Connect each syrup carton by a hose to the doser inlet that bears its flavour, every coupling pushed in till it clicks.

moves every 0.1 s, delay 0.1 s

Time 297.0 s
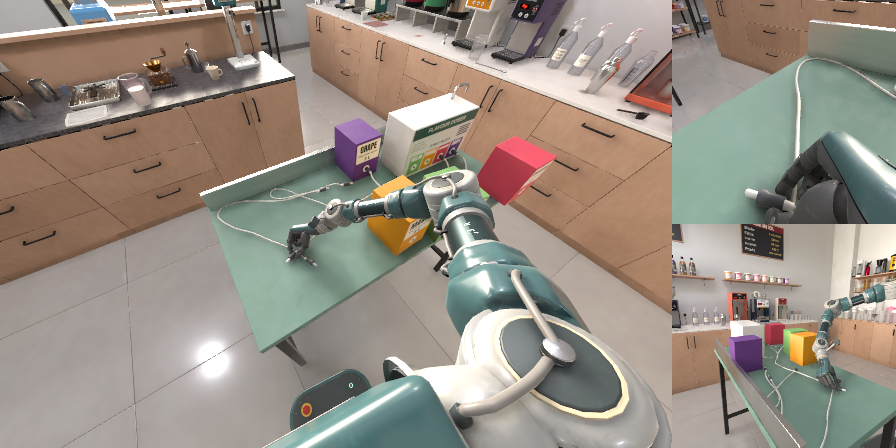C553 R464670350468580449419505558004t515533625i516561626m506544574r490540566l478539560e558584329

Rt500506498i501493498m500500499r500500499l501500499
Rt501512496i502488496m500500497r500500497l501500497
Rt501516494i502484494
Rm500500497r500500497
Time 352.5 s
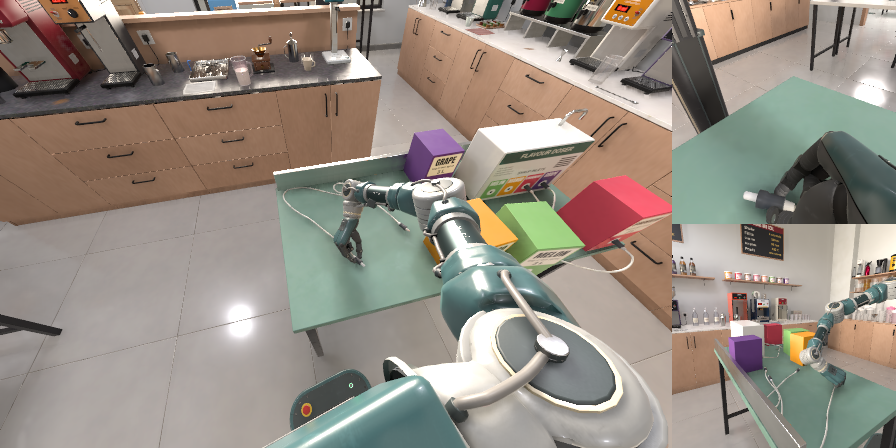C553 R517669345540580455421505438001t514534624i516558625m506544565r490540558l479540553e553588328

R506480498501493499500t504520493i503482493r500501498
R510484499502487498500t503515495i502487495m500501498l500501499
R514489501503482497500i502486495r499501499
R517494502504478497500t503516494i503484494r499502499
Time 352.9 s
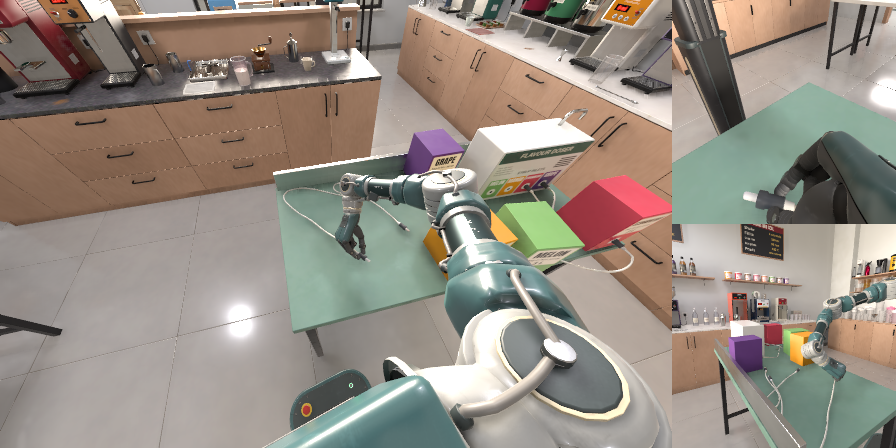C553 R520663345547580463430508429002t514534624i516558625m507545563r490541556l478541551e556583329

R518496502505477497500t503515495i503485495
R519497502505476498500
R519496502505476498500e503487503
R519496503505476498500
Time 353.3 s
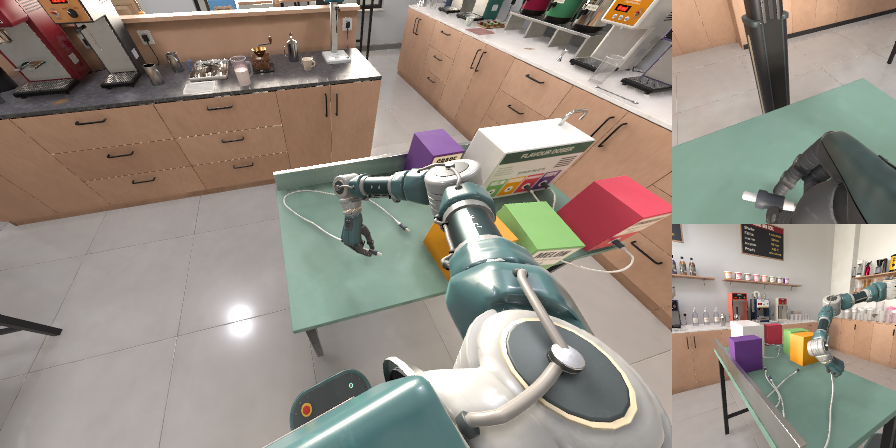C553 R529661348559580486458516411002t515534624i517558626m507545562r490543556l478542551e557579330

R519496503506476499500
R520497502506476500500
R520497502506476500500
R521497502505477500500
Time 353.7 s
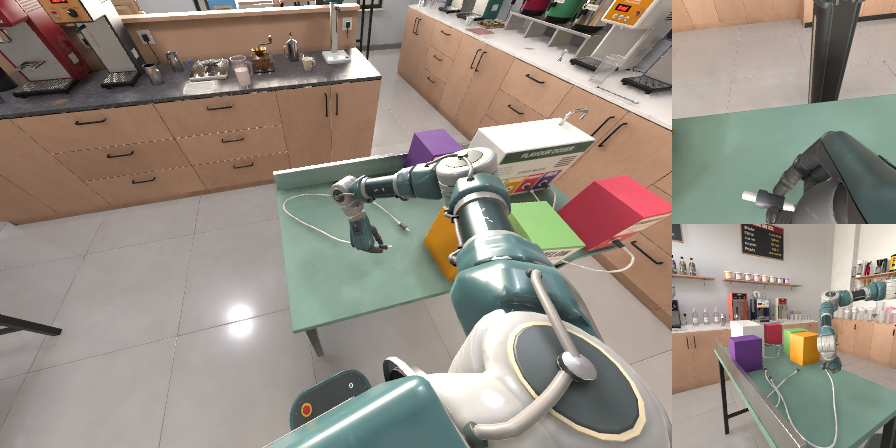C553 R537660351560579514491524403002t515534624i517558626m507545562r490543556l478542551e561573331

R520496503505477501500
R521497502505476501500
R521497502506476501500
R520497502505477502500
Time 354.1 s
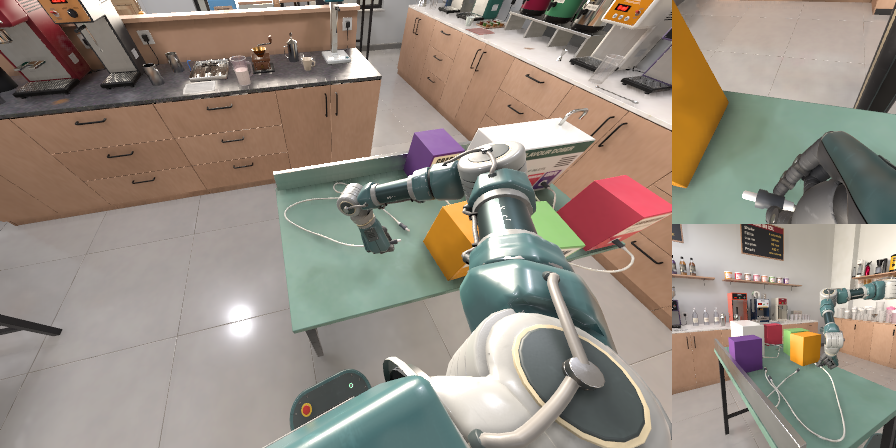C553 R545659353550578539524531408002t515534624i517558626m507545562r490543556l478542551e569569329

R518497503505480502500
R515497502503484502500
R509498501502489501500
R504499500501495501500
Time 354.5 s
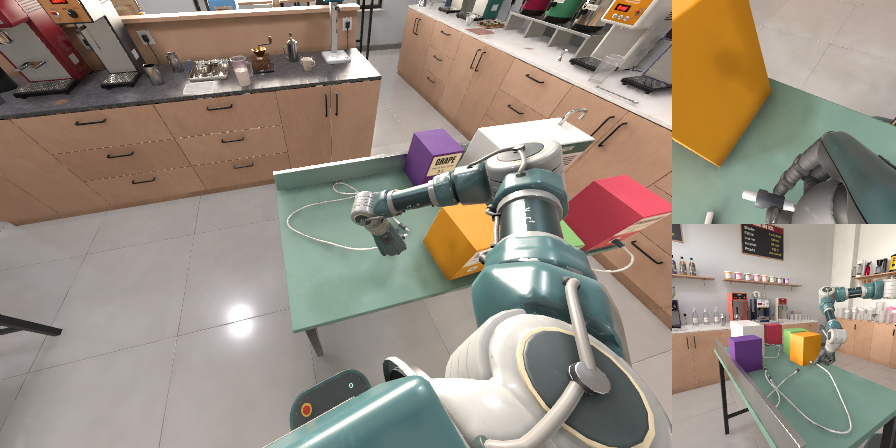C553 R552658355535576554546537419002t515534624i517558626m507545562r490543556l478542551e578565325

hold
hold
hold
B500501499
B496507491
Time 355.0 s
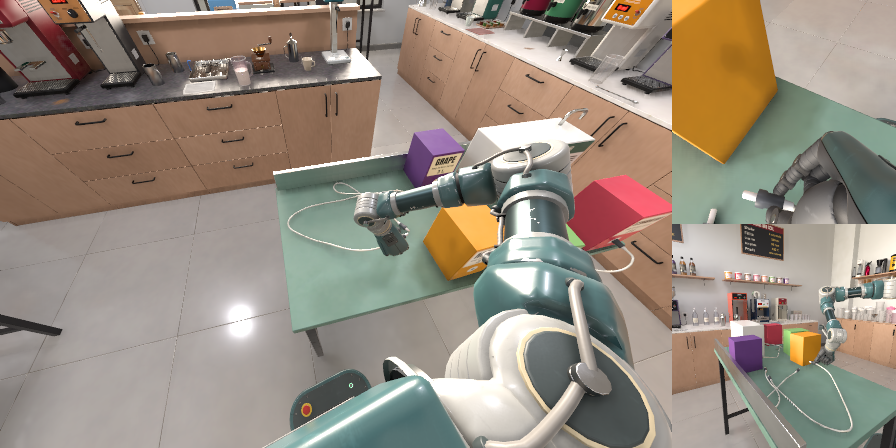C553 R552658356533576556548538421002t515534624i517558626m507545562r490543556l478542551e580565324

B490519477
B483534459
B478546446
Rt503515495 B474553437
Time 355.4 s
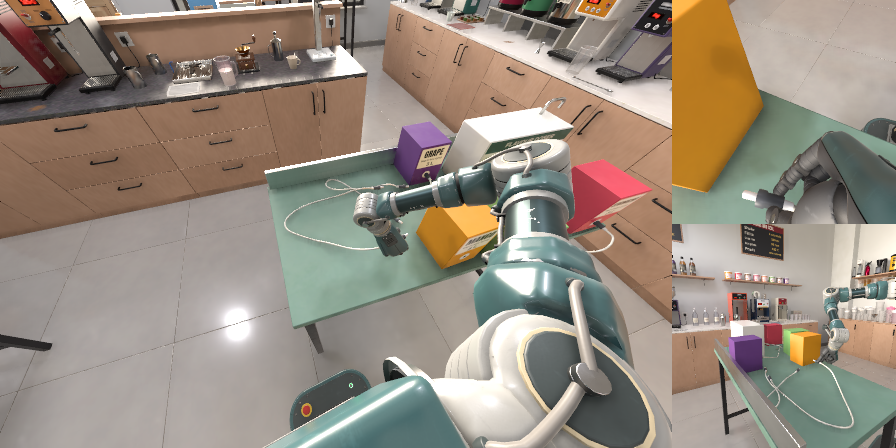C553 R552658354533576556548537420002t515534624i517558626m507545562r490543556l478542551e578564326

B473556434
B475554436
B478547444
B483536456
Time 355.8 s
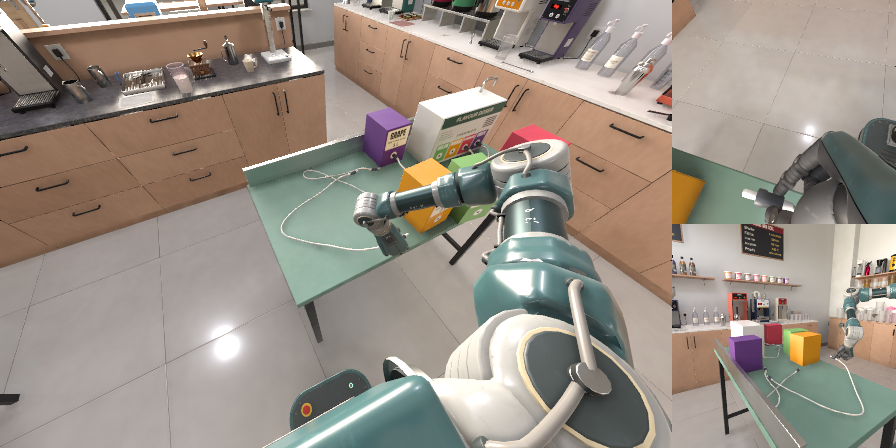C553 R552657356533576556548538421003t516534624i517558626m507545562r490543556l478542551e579565329

B488523471
B495510487
hold
hold
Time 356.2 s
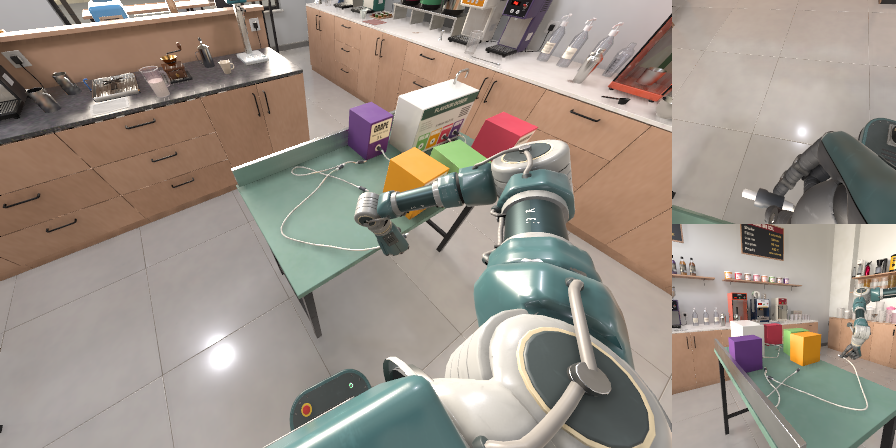C553 R553658357533576556548538421003t516534624i517558626m507545562r490543556l478542551e581565325

R499499499
hold
hold
hold
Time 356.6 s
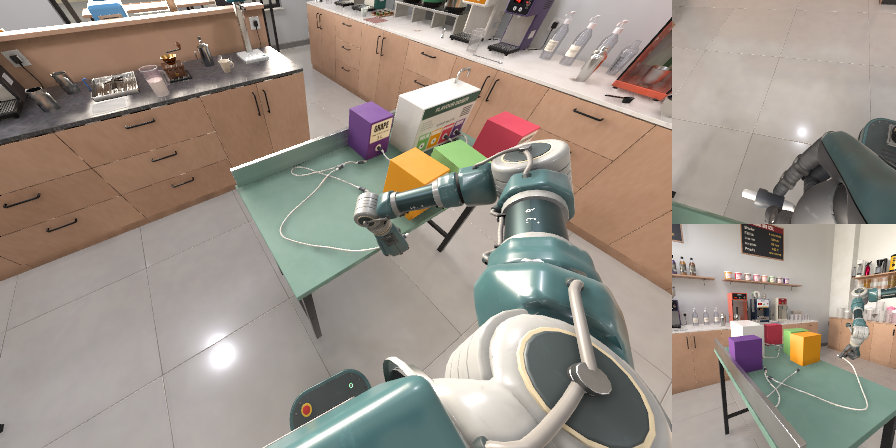C553 R552658355533576556548538420003t516534624i517558626m507545562r490543556l478542551e580565324

hold
hold
hold
hold
R503499500501497500500
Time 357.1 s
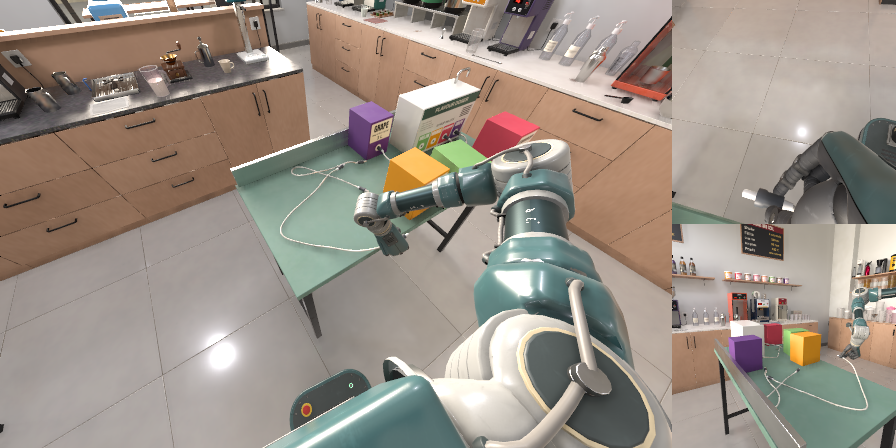C553 R553658356533576556548538420003t516534624i517558626m507545562r490543556l478542551e580565324

R508499502502492501500
R514499504503486502500
R520499506503481504500
R524500508504478505500e534498473
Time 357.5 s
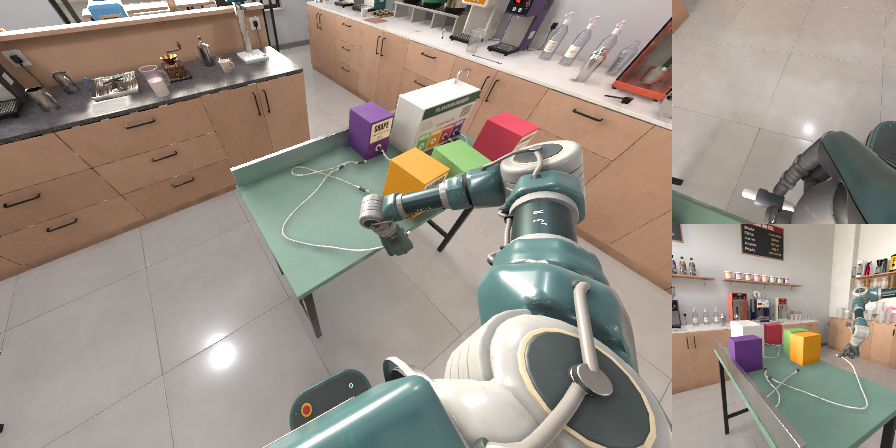C553 R555658357526575561555540427003t516534624i517558626m507545562r490543556l478542551e584564321

R525500510504476505500e536499468
R525499510504476504500t502516495i501484494
R525499510504475505500t503520493i502481492
R525499511503475506500t503523491i503478490
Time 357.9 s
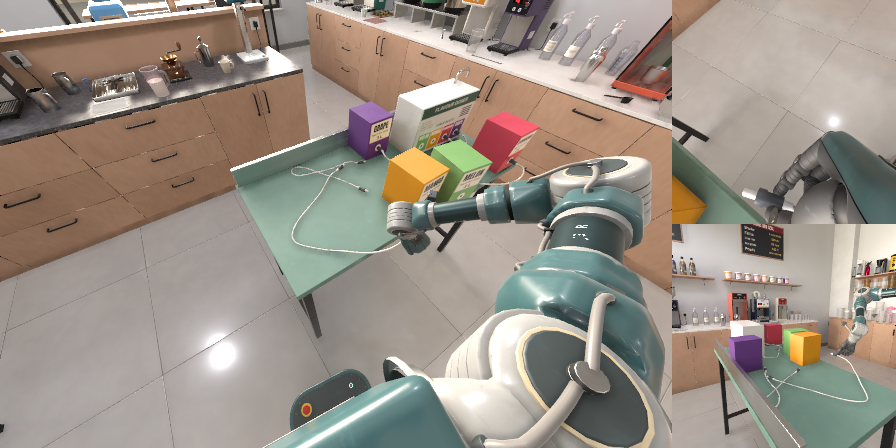C553 R564658362499573568573547450003t516534624i517558626m507545562r490543556l478542551e598562309

R525499511503476506500t503526490i505476489
R525499512502476506500t503528488i505473487
R525500512501475505500t503531486i503470485
R524500514501475503500i506471485
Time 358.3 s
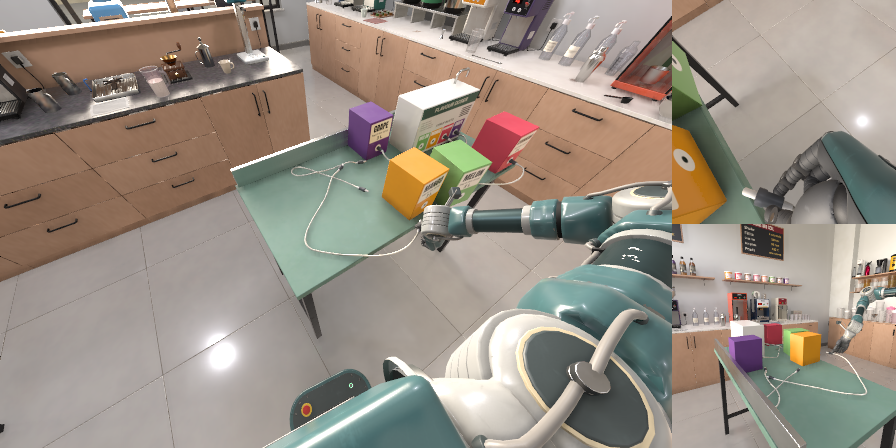C553 R574658367470569565581555479002t517534624i516557625m507545562r490543556l478542551e609560295

R523500515500475501500
R521500516500475499500t503528488i505474487
R520501516500475498500t502525490i504477489
R519502515500476497500t501517494i503484494
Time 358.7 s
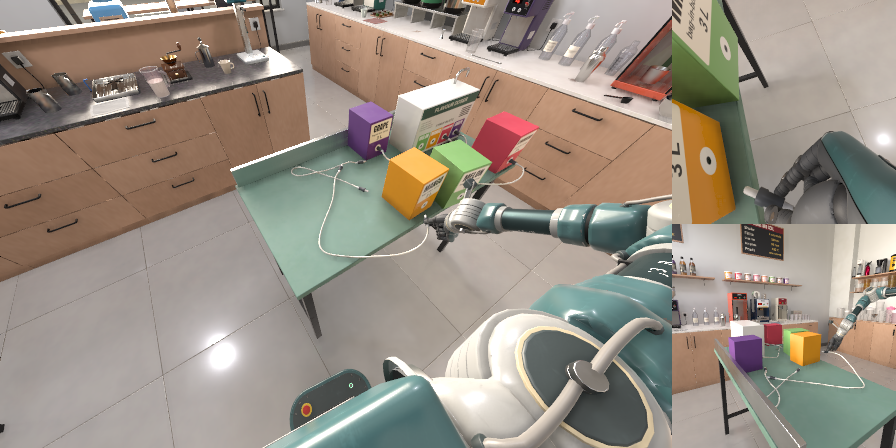C553 R583658373447568550582557509002t517534624i516557625m507545562r490543556l478542551e612559289

R517501515501478496500t501515495i502486495
R515500514501479496500
R514500512501480497500
R513500511502482497500
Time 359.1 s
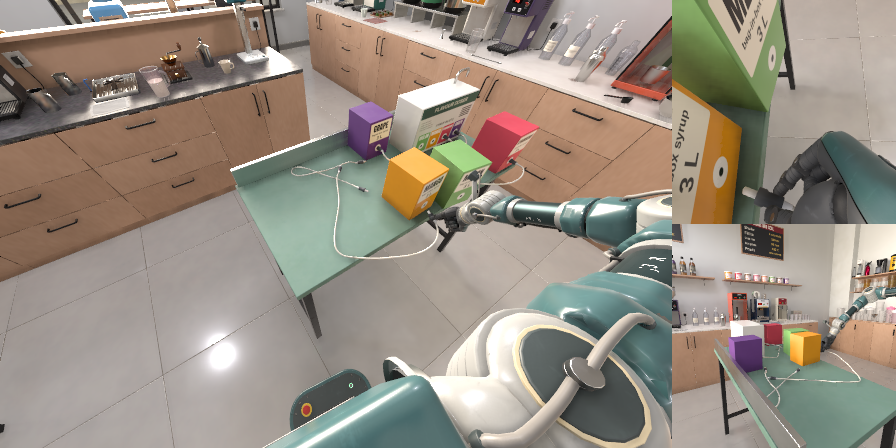C553 R590659379437571532577553534002t517534625i517558626m507545562r490543556l478542551e611559292

R510500508502486498500
R506499505501490499500
R501499501
R498498498500498499500
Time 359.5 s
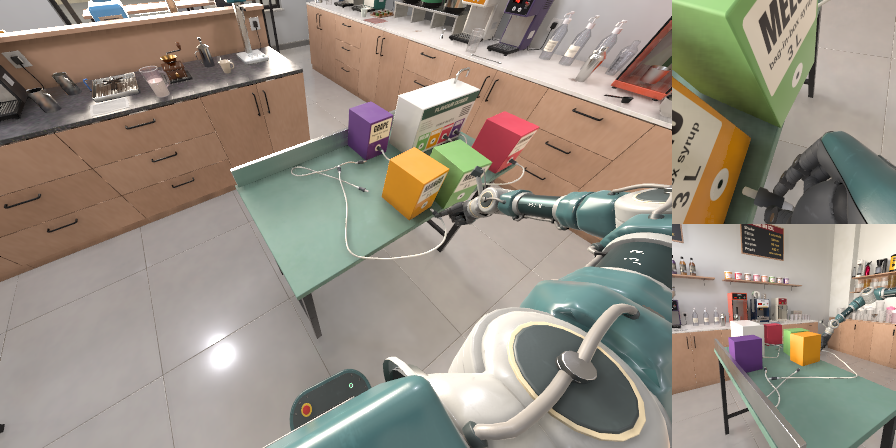C553 R595660383434572520570551550002t517534625i517558626m507545562r490543556l478542551e608561295

hold
R498498498
R499499498
hold
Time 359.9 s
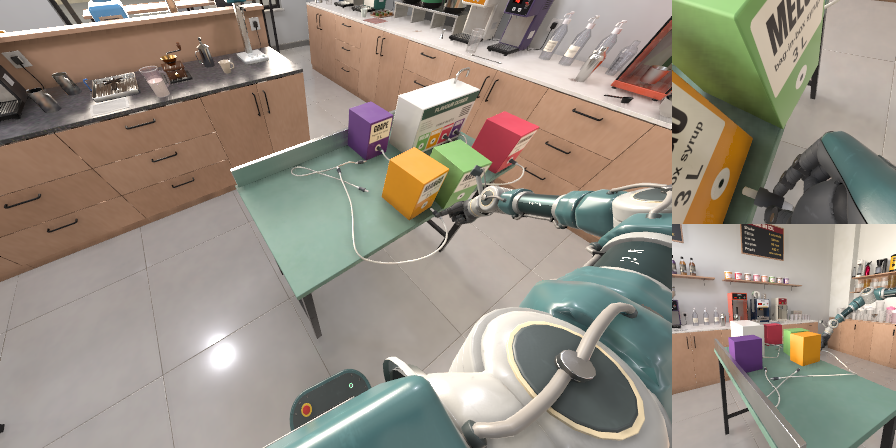C553 R595660384434573519570550552002t517534625i517558626m507545562r490543556l478542551e608561296

hold
hold
hold
hold
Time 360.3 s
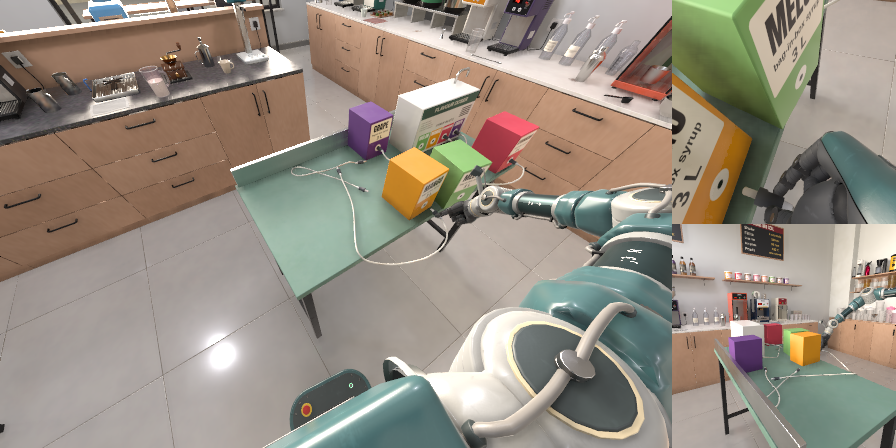C553 R595660384434573519570550551002t517534625i517558626m507545562r490543556l478542551e608561296

hold
hold
hold
hold
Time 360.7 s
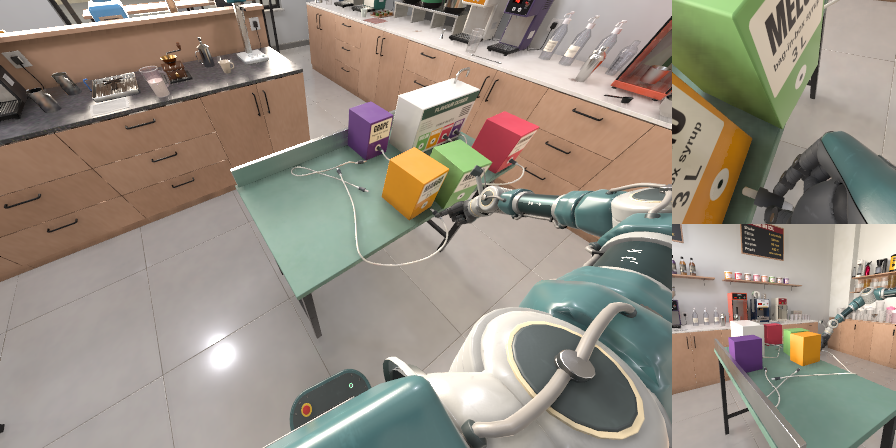C553 R595660384434573519570550551002t517534625i517558626m507545562r490543556l478542551e608561296

hold
hold
hold
Rt500515495
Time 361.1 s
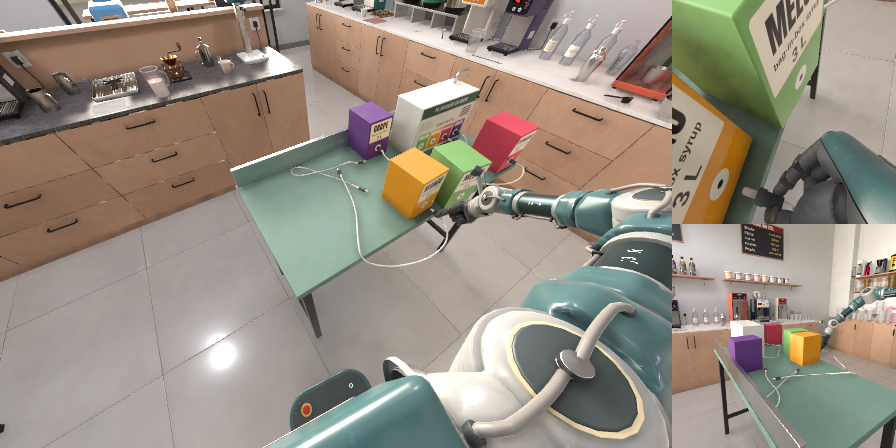C553 R595660384434573519570550551002t517534625i517558626m507545562r490543556l478542551e608561296

hold
hold
hold
hold
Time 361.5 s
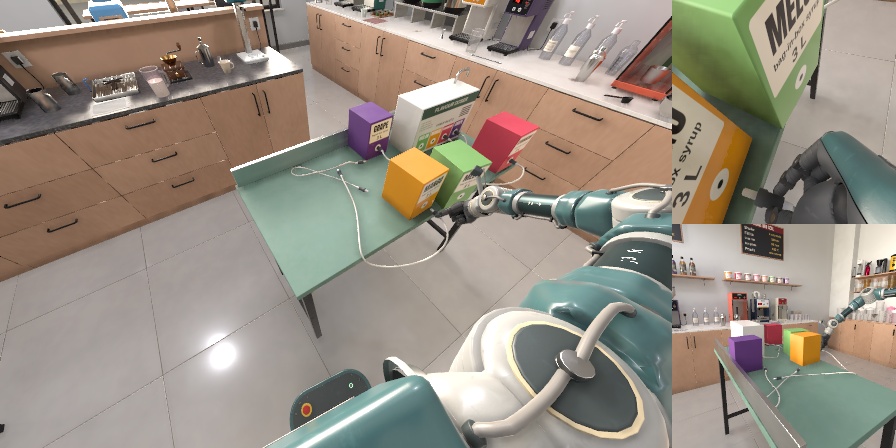C553 R595660384434573519570550551002t516534624i517558626m507545562r490543556l478542551e608561296

hold
hold
hold
hold
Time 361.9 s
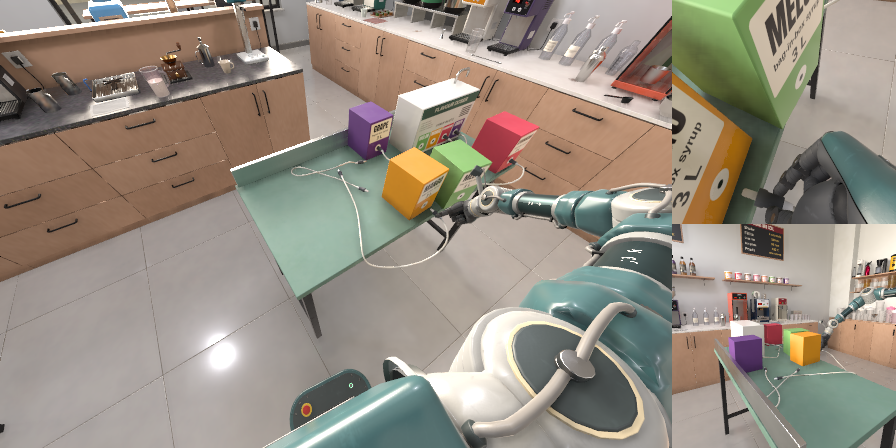C553 R595660384434573519570550551002t516534624i517558626m507545562r490543556l478542551e608561296

hold
hold
R497498501501499500500
R495498504501498501500
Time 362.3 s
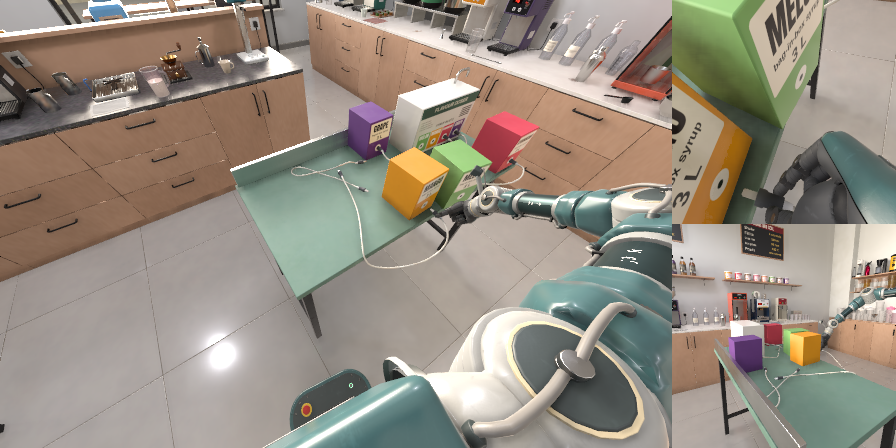C553 R595660384434573519570550551002t516534624i517558626m507545562r490543556l478542551e608561296

R495499505501497501500
R495499505501497501500
R497498502501498500500
hold
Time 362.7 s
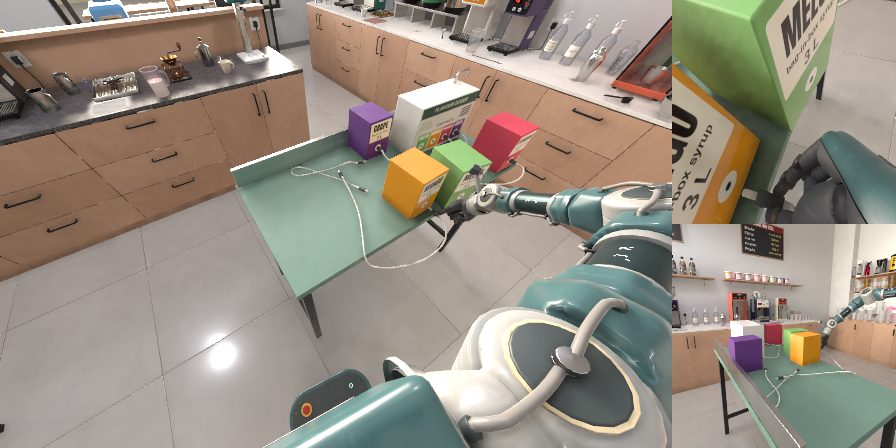C553 R594660386432571517567550555002t516534624i517558626m507545562r490543556l478542551e607562298

hold
hold
hold
hold
R497498498
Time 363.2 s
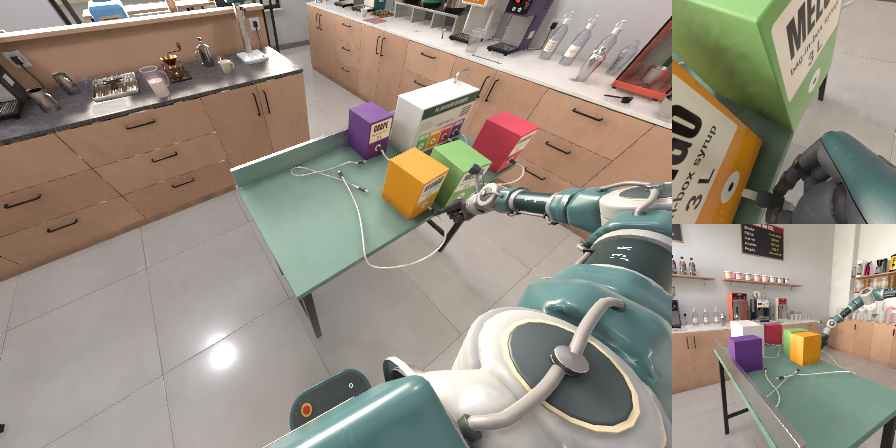C553 R594660386432571517567550555002t516534624i517558626m507545562r490543556l478542551e607562298

hold
hold
hold
R496499503
R493500507
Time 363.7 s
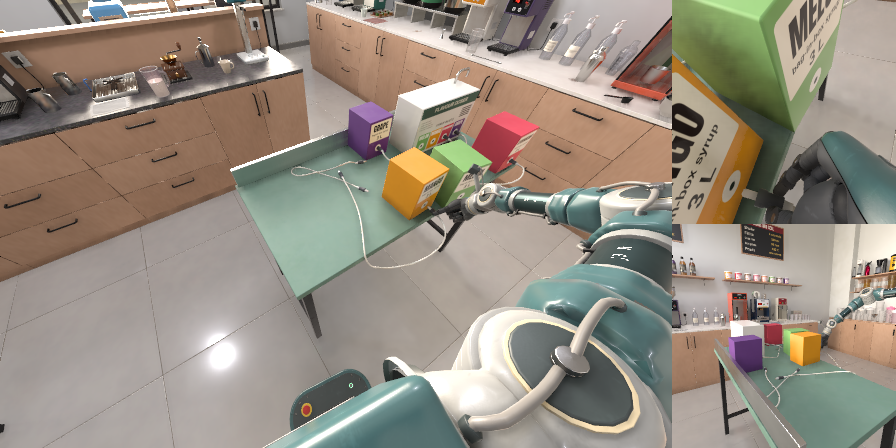C553 R593660386432571517567550555002t516534624i517558626m507545562r490543556l478542551e607562298

R492500507
R494499503
R496498501t502515495
R496498501
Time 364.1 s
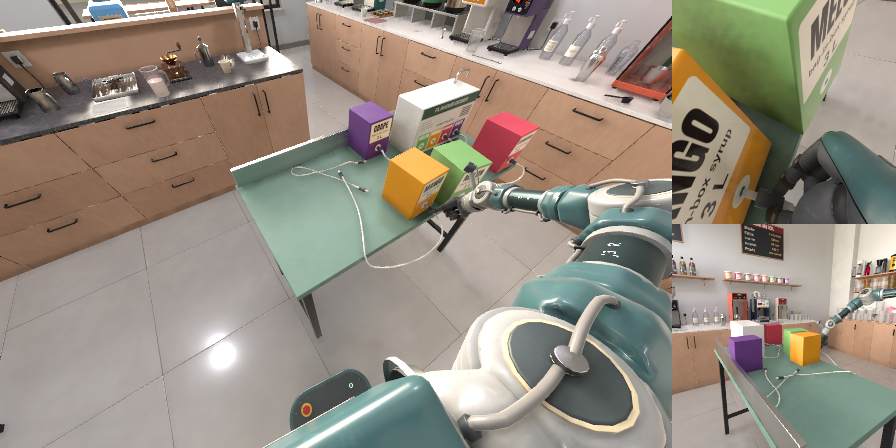C553 R591661389432571517567550555002t516534624i517558626m507545562r490543556l478542551e605563300

hold
hold
hold
R498497499
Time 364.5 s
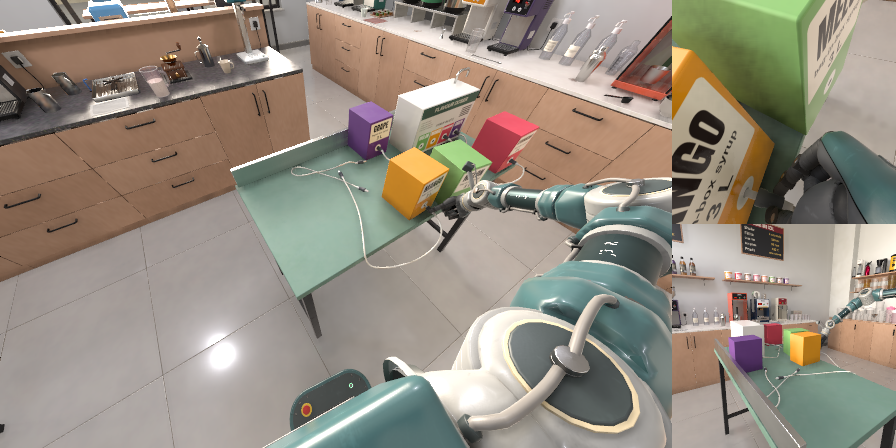C553 R591661390432571517567550555002t516534624i517558626m507545562r490543556l478542551e604563301

R498496499
R497495499t502514496i501486495
R497495499
R495495501t502515495
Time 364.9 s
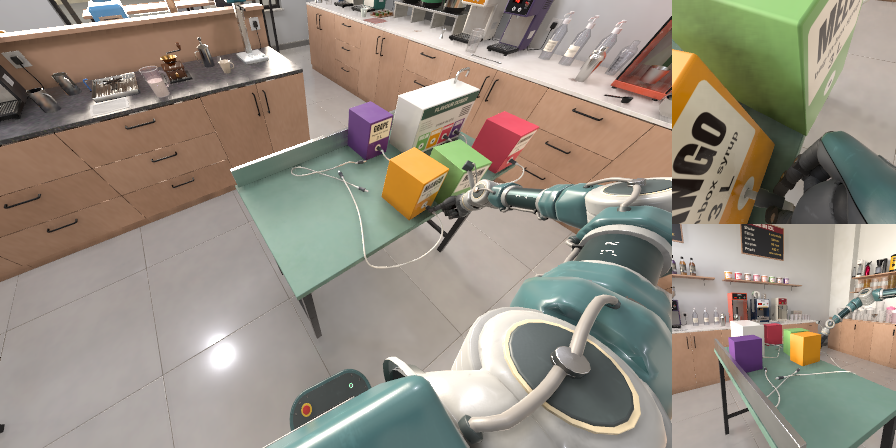C553 R591660390432572517567550555002t516534624i517558626m507545562r490543556l478542551e604563301

R493496503t503518494i503483493
R492497504t503520493i503481492
R491497504t504522491i504478490
Rt505525490i505476489
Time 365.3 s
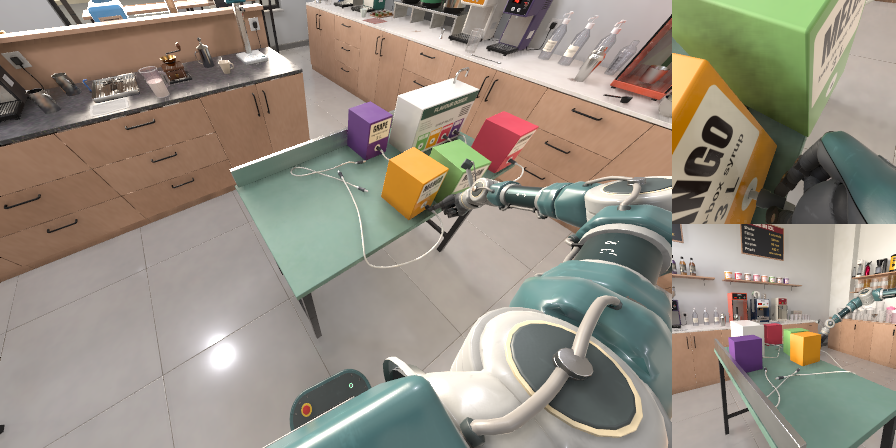C553 R590659391432572517567550555002t515534625i516558625m507545562r490543556l478542551e604563302

Rt505527489i505474488
Ri505473487
hold
hold
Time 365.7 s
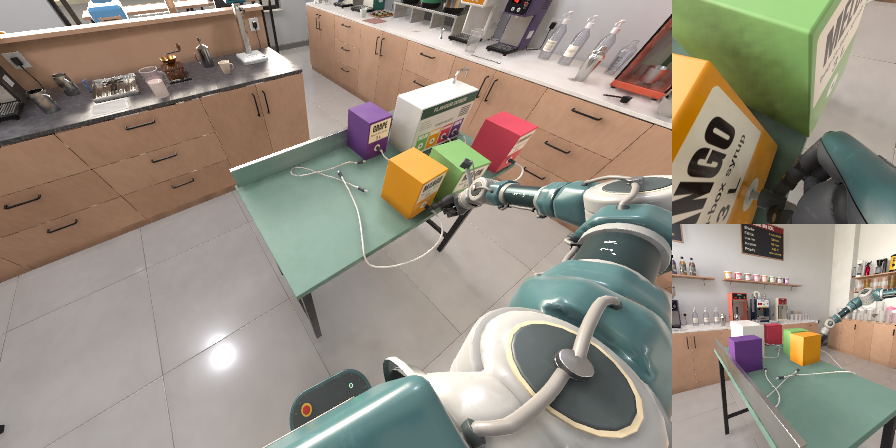C553 R589659392433572517567550555002t514535624i516558625m507545562r490543556l478542551e603563302

R492497502
R491496501
hold
hold
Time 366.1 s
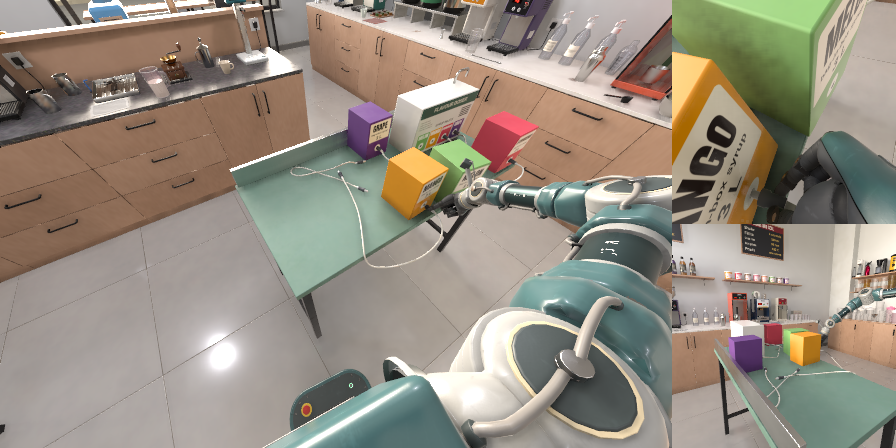C553 R589659391433572517567550555002t515535624i516558625m507545562r490543556l478542551e603563302

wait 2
R494499502
R496500502
R496499502
hold
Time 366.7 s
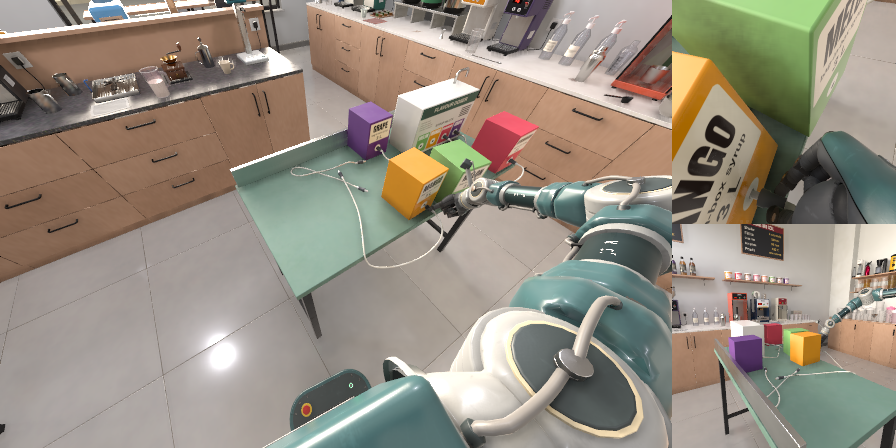C553 R590659391433572517567550555002t515535624i516558625m507545562r490543556l478542551e603563302

hold
hold
hold
R496499499
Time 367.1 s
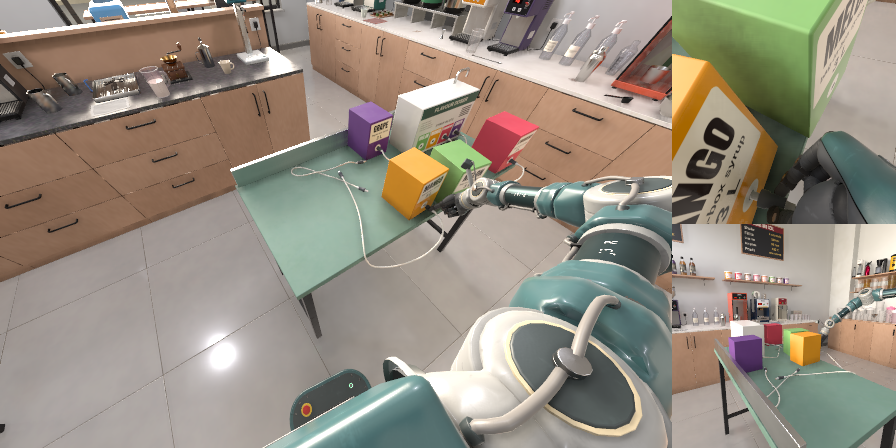C553 R590659392433572517567550555002t514535624i516558625m507545562r490543556l478542551e604563302

R498499496
hold
hold
hold
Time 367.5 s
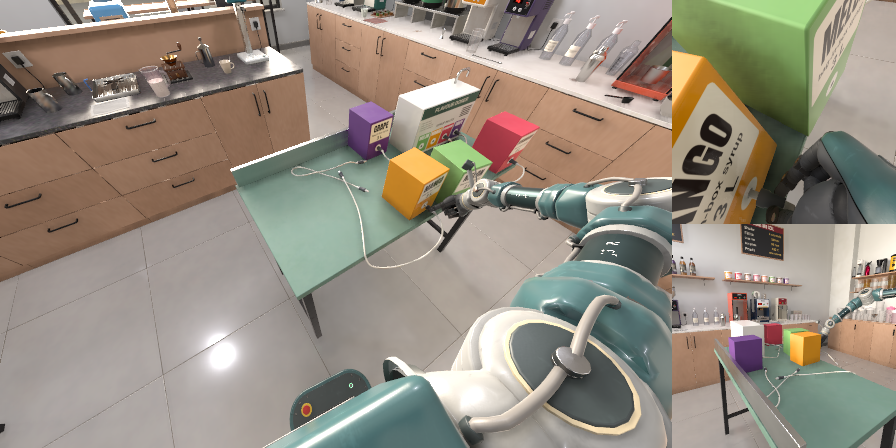C553 R590660391432572517567550555002t515535624i516558625m507545562r490543556l478542551e604563301

R498496499
R497495500
R497495499
hold
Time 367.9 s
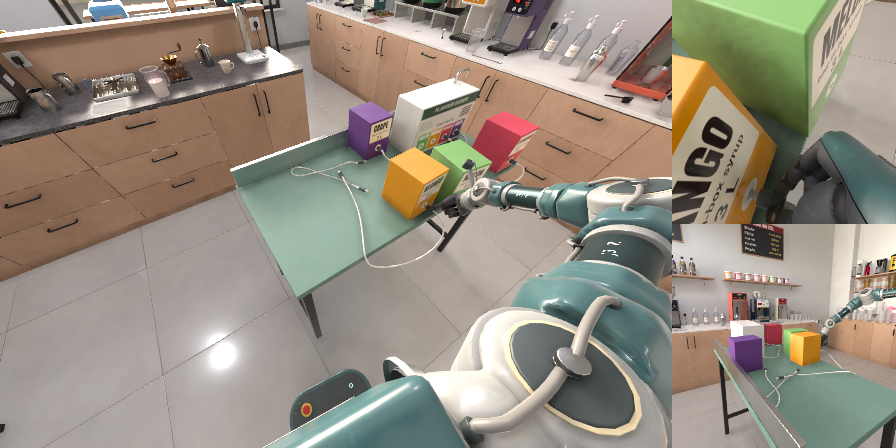C553 R590659391432572517567550555002t515535624i516558625m507545562r490543556l478542551e604563301

R497497499
hold
hold
R495498501
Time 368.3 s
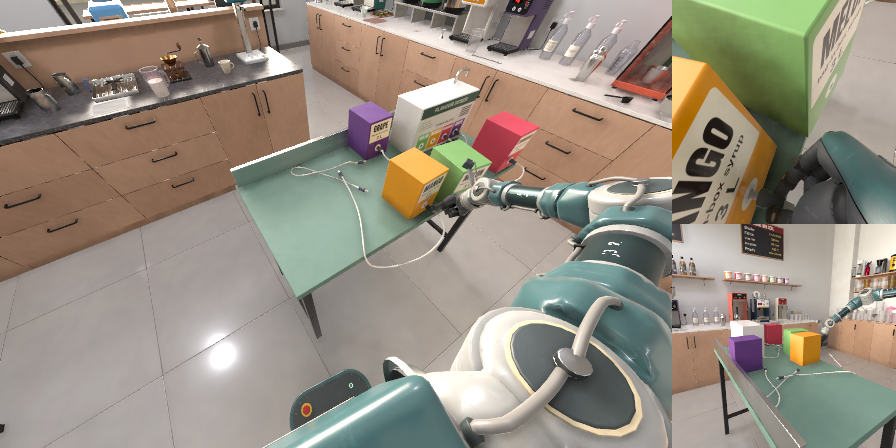C553 R590659391432572517567550555002t516535624i516558625m507545562r490543556l478542551e604563301

R493499504
hold
hold
hold
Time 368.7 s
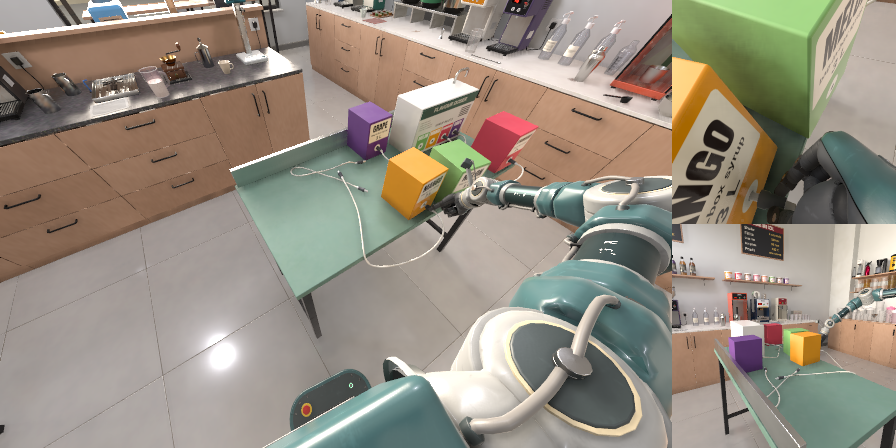C553 R590659392433572517567550555002t514535624i516558625m507545562r490543556l478542551e604563302

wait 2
R497498496500505500500
R500499492500510500500
R500499493
R499499496501503501500t506527488i505474488
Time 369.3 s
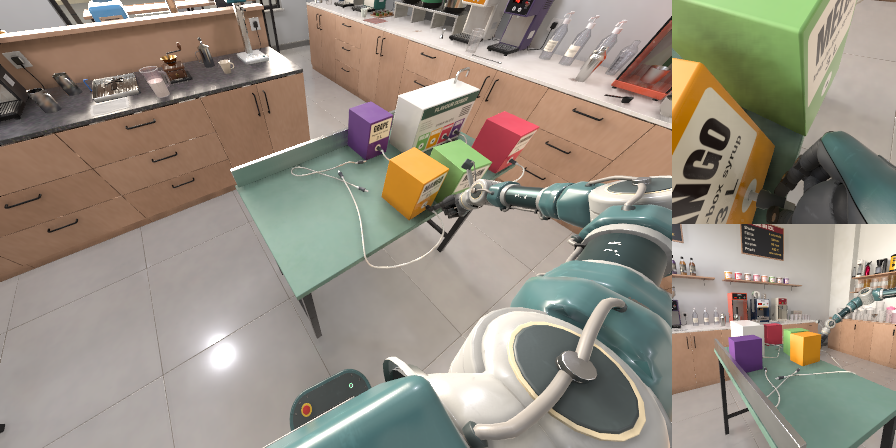C553 R590659390434572521570550550002t515535624i516558625m507545562r490543556l478542551e605562301

Rt505524490i504477490
R499498498500501500500t505522491i504479491
Rt504514495i502486495
Rt503512496i501487495
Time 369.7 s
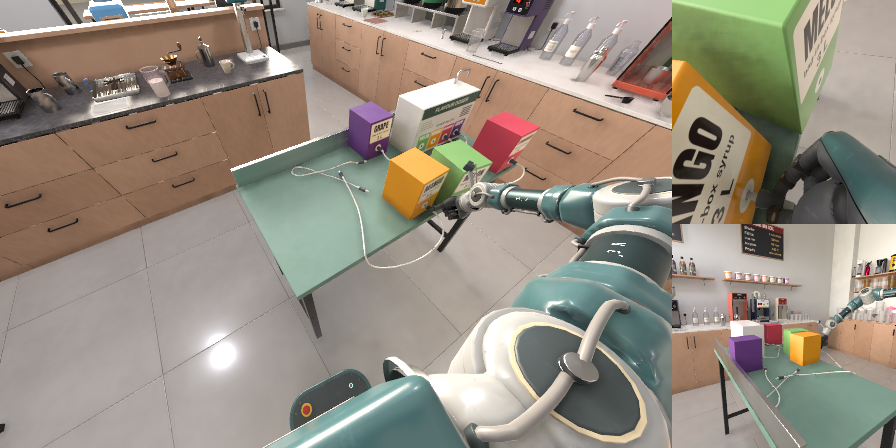C553 R591659390434571524572550549002t515535624i517558626m507545562r490543556l478542551e605562300

Ri502488496
hold
R498498498
R494498502
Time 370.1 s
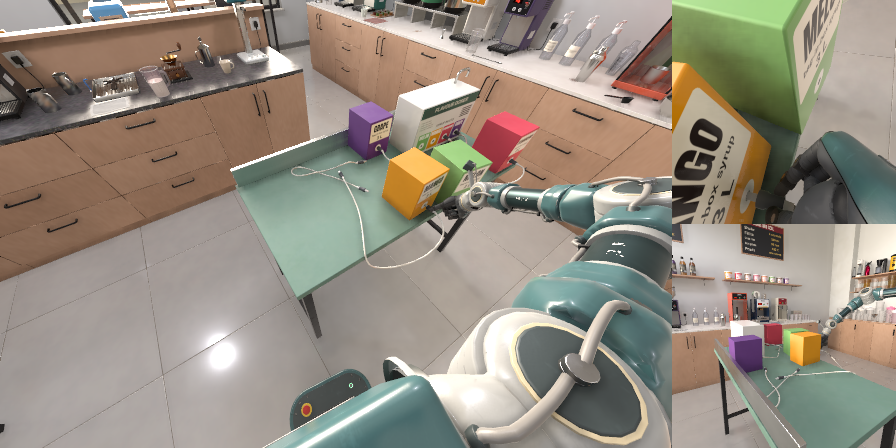C553 R591659390434571524572550548003t516534624i516558626m507545562r490543556l478542551e605562300

R490498505
R491498505t504514496i502486495
Rt505517495i502483494
R493497502t506519493i503481492
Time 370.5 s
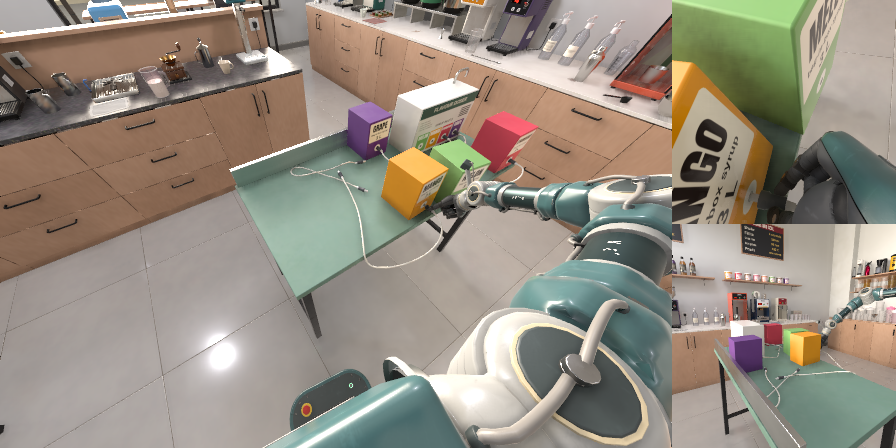C553 R589659392434572523572550548002t514534624i516558626m507545562r490543556l478542551e604562302

Rt506522492i504478491
Rt507524490i505476489
R493498502t507526489i505474488
R493500502
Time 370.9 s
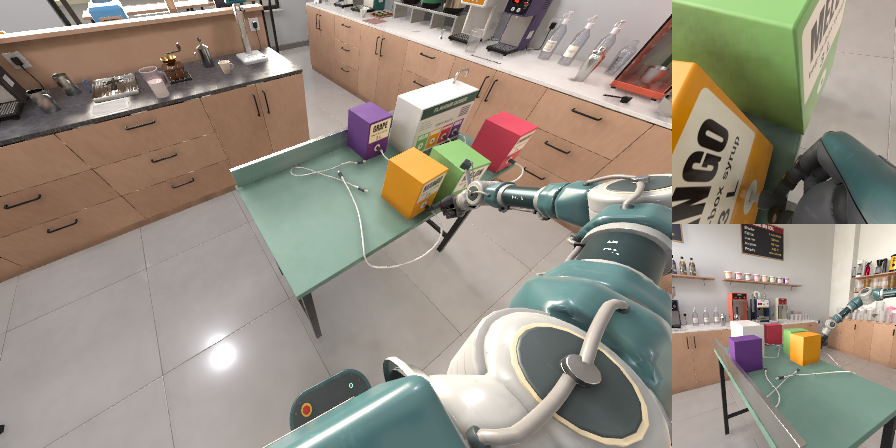C553 R589659392435572523572550548002t514535624i516558626m507545562r490543556l478542551e604562302

R493501502
hold
hold
hold
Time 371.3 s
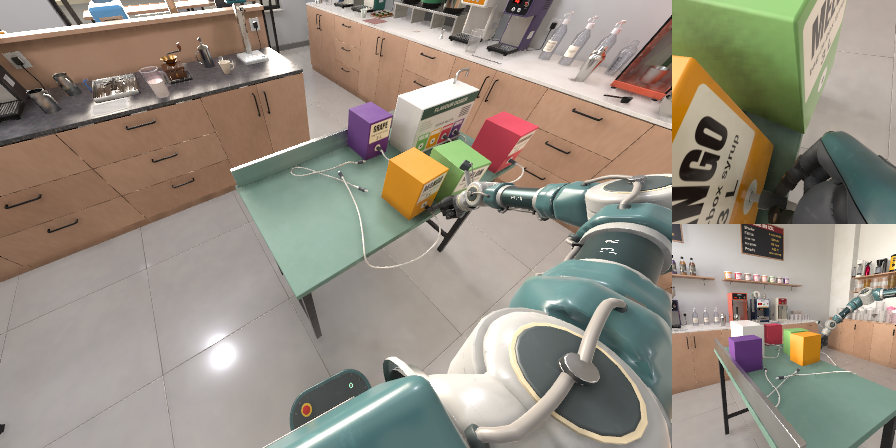C553 R589660392434572524572550548001t513535624i516558626m507545562r490543556l478542551e604562302

hold
hold
R491496504t509529487i506471485
R489494505t509531485i507469483
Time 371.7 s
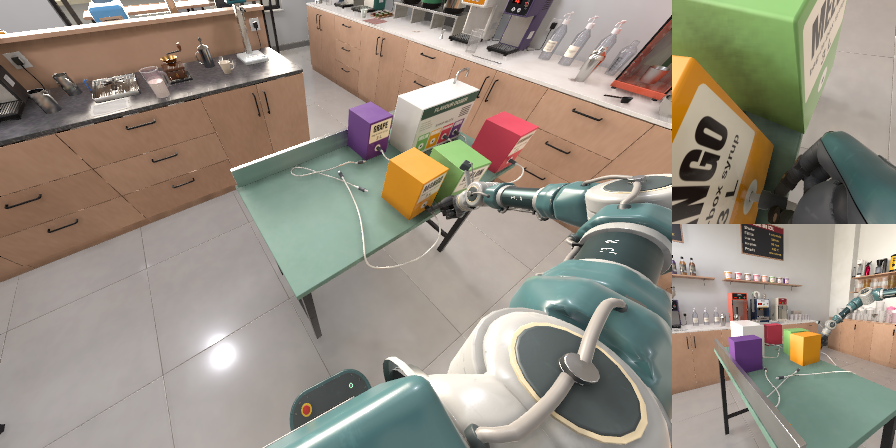C553 R589660392434572524572550548001t513535624i516558626m507545562r490543556l478542551e604562302

R489494505t509532485i507468483
hold
hold
hold
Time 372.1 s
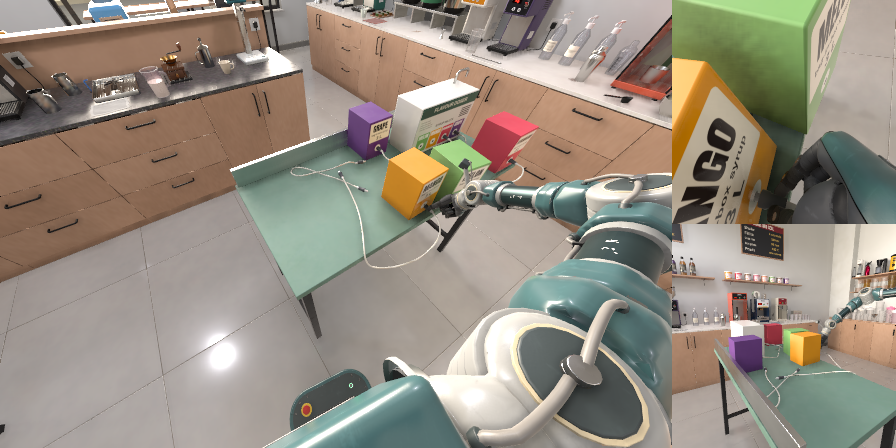C553 R588659392435572523572550548001t514536624i516558625m507545562r490543556l478542551e604562302

hold
R496498499t506523491i505477490
R499500496501498500500t502507498i501493498
R500500494499494499500t500499500i500501500
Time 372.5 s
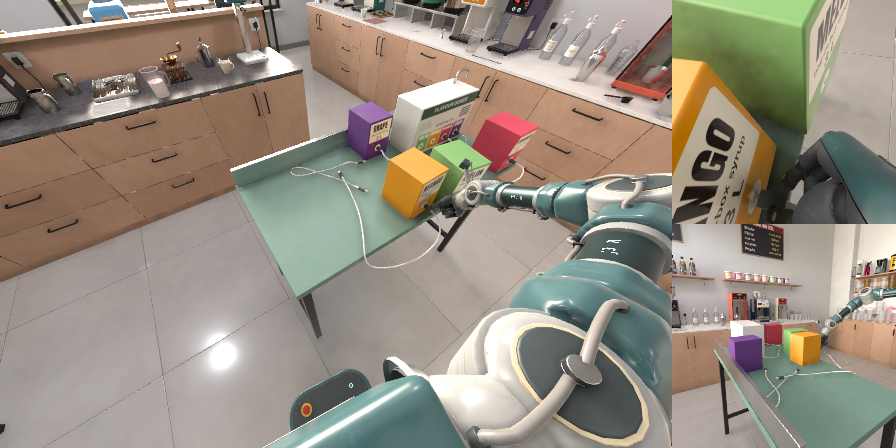C553 R589659392434572524572550548001t515535624i516558625m507545562r490543556l478542551e604562302

R501499494496490498500t499500500
R502499494494487496500t499500500
R502499494494487496500t499499499i500500499
R501498495497491497500t499497499i500502499
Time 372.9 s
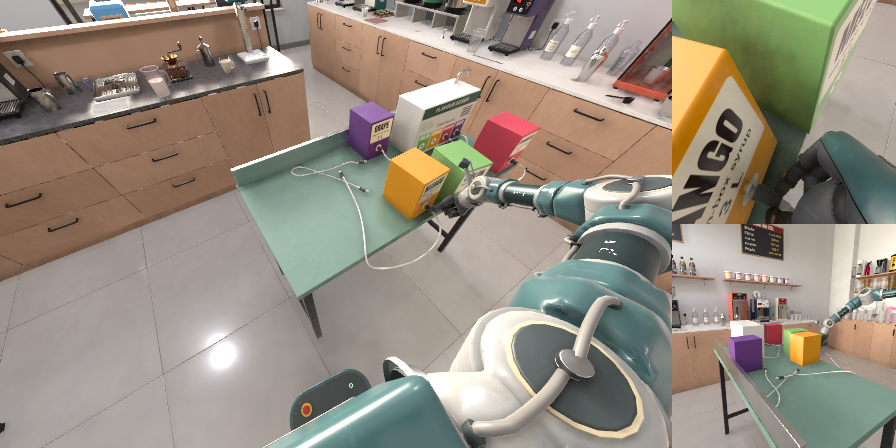C553 R590660389435575510566550555005t515533625i516561626m507545562r490543556l478542551e604563302

Rt499497499
hold
Rm500499504r500499504l500499503
Rt501500501
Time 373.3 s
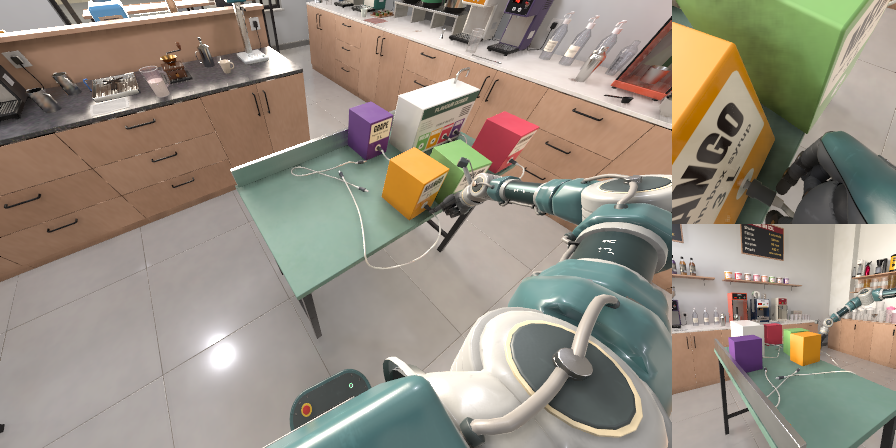C553 R591660389436576505564550558008t514530624i516562625m507545562r490543556l478542551e603563303

Rm500499508r500498507l501498506
R500499498499497499500m500500504l500499504
R500499498499495499500t500502500m500500508r500499506l501499505
R500499498499496499500t500505500i500497501
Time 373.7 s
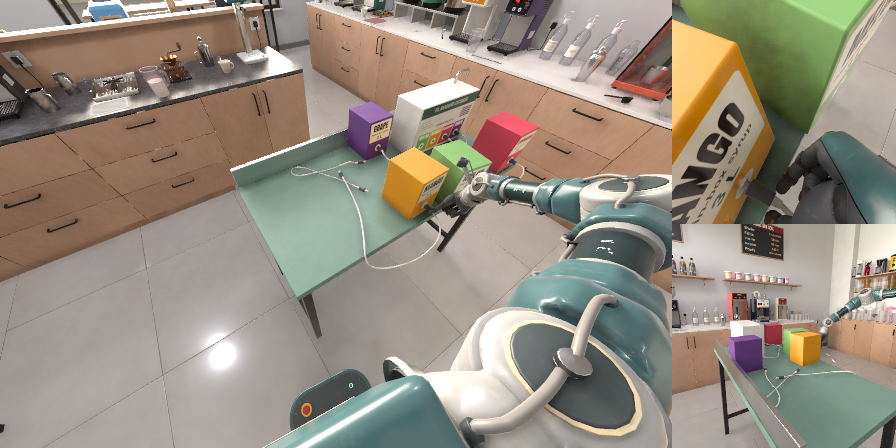C553 R591660389436577502563550559008t515530625i516563625m507544569r490541563l478540557e603563303

Rt500505500
Rt500505500i500496500
Rt500505500i501494500
Rt500505500i501494500
